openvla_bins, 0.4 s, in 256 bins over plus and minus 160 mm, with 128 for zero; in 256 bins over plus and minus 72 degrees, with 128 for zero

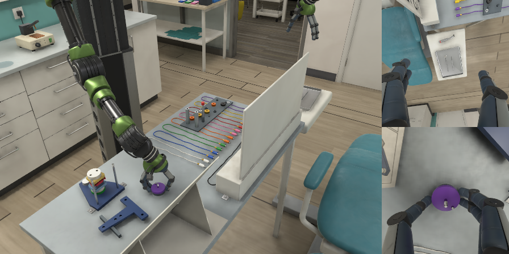R -124 228 1266, 3 83 55, -100 -2 9, 50, tips 0 -34 146, 12 33 147, -12 33 147. L 521 -444 1570, 2 83 56, -63 -42 65, 126, tips 0 75 145, 12 -74 147, -12 -74 147. Base. Camera 909, -3 -83 -55

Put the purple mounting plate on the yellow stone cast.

128 121 124 128 127 128 65 128 137 126 128 121 127 128 121 127 128 128 128 128 128 128 255 128 128 128 128 128 128 128 128 128 128 128 128
